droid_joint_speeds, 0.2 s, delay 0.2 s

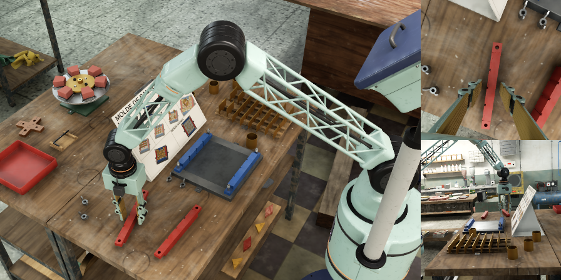R joints -29 49 95 0 36 102, 760 399 32, -1 0 -100, -96 -27 1, 56. Torso joints 166. Base. Camera -54 1171 1403, 39 -62 -68, -85 -53 0

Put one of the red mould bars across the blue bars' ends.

[-0.02, 0.00, -0.01, -0.07, 0.01, 0.08, 0.91, 0.000, 0.000, 0.000, 0.00]
